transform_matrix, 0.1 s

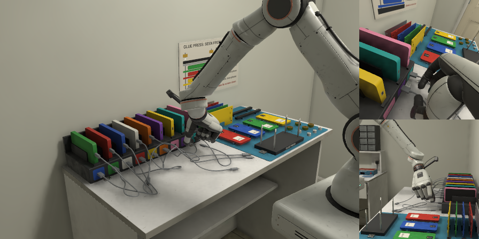R 714 40 35, 38 9 -92, 21 -98 -1, 6, tips 23 46 154, 25 85 156, 9 62 92, -14 59 82, -31 58 74. Base. Camera -288 748 572, 79 -51 -34, -55 -84 -2
matrix: 0.902 0.207 0.378 0.714 0.186 -0.978 0.094 0.040 0.389 -0.014 -0.921 0.035; gripper: 0.006; thumb: 0.023 0.046 0.154; index: 0.025 0.085 0.156; middle: 0.009 0.062 0.092; ring: -0.014 0.059 0.082; little: -0.031 0.058 0.074
base: 0.000 0.000 0.000

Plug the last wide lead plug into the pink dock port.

matrix: 0.924 0.059 0.378 0.703 0.045 -0.998 0.045 0.035 0.380 -0.025 -0.925 0.043; gripper: 0.026; thumb: 0.023 0.033 0.156; index: 0.023 0.100 0.156; middle: 0.009 0.062 0.102; ring: -0.014 0.059 0.086; little: -0.031 0.057 0.080
